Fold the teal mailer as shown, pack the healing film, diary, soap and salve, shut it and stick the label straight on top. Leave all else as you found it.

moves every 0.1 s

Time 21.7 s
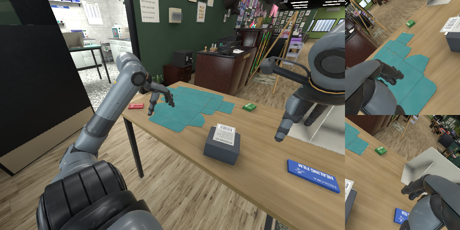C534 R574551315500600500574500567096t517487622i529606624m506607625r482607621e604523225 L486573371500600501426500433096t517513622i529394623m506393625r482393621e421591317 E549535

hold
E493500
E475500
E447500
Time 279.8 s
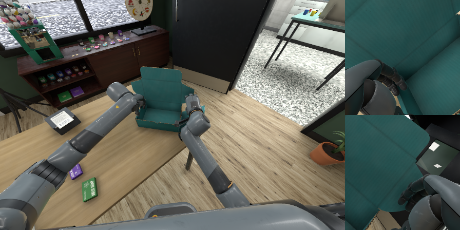C550 R522627373500583556496444583044t517517623i526577625m506577625r485577621e559623249 L451635372499600494481494402044t517484623i526423624m506423624r485422621e407599272 E494550

R502505513500503501500e504499510
R505507524501505502500e508497520 Lm500479503
R506507532501504502500e514495529
R506507535e518492534
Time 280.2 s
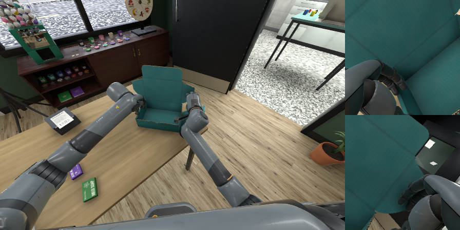C550 R523629381501582557502443582043t517517623i526577625m506577625r485577621e563622257 L451635372499600494481494402045t517484623i526423624m506421625r485422621e407599272 E494550

R506507535e512491532
R504505533 Lm500489502
R502503526 Lm500493502
R501502517 Lm500496502
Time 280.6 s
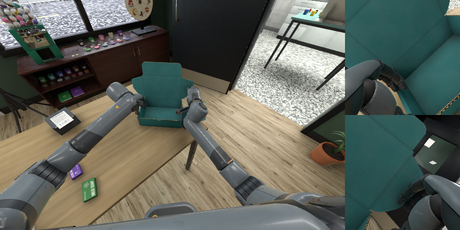C550 R525630393501582557502443582043t517517623i526577625m506576625r485577621e565618268 L451635372499600495481495402050t517484623i526423624m506411626r485422621e407599272 E494550

R501500503 Lm500499502
R501496489 Lm500501502
R501492476500499500500m500502500 L498515498495500501500m500502502
R501488468499498501500 Lm500504502
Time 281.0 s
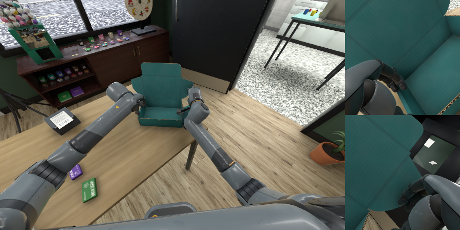C550 R526629390501582557502443582043t517517623i526577624m506577625r485577621e566619264 L451635372499600496481496402049t517484623i526423624m506413626r485422621e407599272 E494550

R502484463497494503500m500501500e524501474 Lm500505502
R502480462496489505500m500499500e535496476 Lm500507501
R502478461494484508500e545489480 Lm500509501
R503477462493480510500 Lm500510501
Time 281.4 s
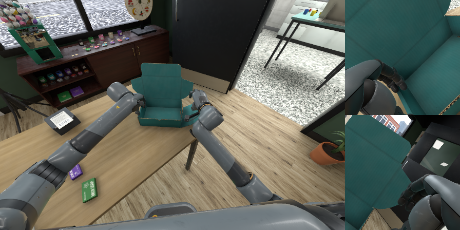C550 R527619371486584553494446584044t517517623i526577624m506577625r485577621e580618253 L451635373498600496481496402049t517484623i526423624m506414626r485422621e407599272 E494550

R506482467493480508500 Lm500511500
R511490474494483505500 Lm500512500
R521502484496488500500 Lm500514499
R530513494498492496500 L497514496m500511500
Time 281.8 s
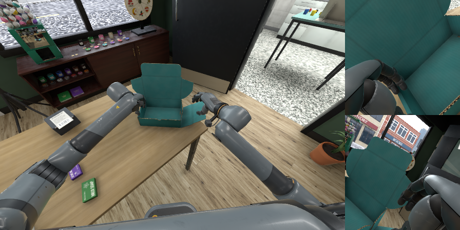C550 R532614359469586541477452584043t517517623i526577624m506577625r485577621e601606247 L451635372498600496481495402046t517484623i526423624m506420625r485422621e407598272 E494550

R536521500499495494500 Lm500511500
R539525503500496492500
R539526504501497492500
R536523504501497492500 Lm500503501
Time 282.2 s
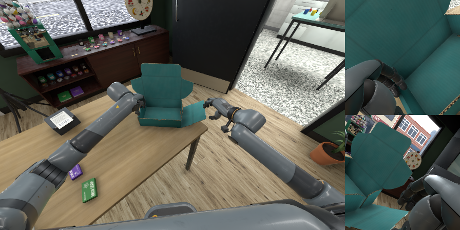C550 R549624360475589539466454582043t517517623i526577624m506577625r485577621e612595243 L451635372498600495481495402043t517484623i526423624m506427624r485422621e407598272 E494550

R528519503500498493500 Lm500502501
R519513502500499495500 Lm500501501
R509507501 Lm500500501
hold
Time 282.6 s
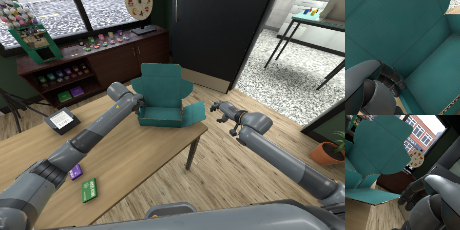C550 R559630360481590539461456581043t517517623i526577624m506577625r485577621e616590242 L451635372498600495481494402043t517484623i526423624m506426624r485422621e407598272 E494550

Lm500499502
Lm500499502
Lm500498502
Lm500498503
R499500500 Lm500497503
R499499499 Lm500497503
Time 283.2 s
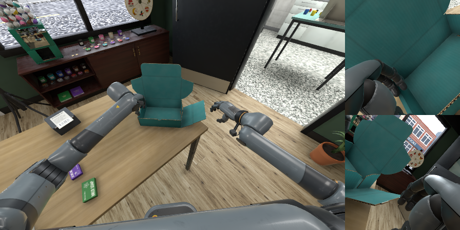C550 R559629360481590539461456581043t517517623i526577624m506577625r485577621e616590242 L451635372498600494481494402043t517484623i526423624m506425624r485422621e407598272 E494550

Lm500496503
hold
Lm500495503
hold
R499502503500499500500 Lm500494503
R500507506501498501500
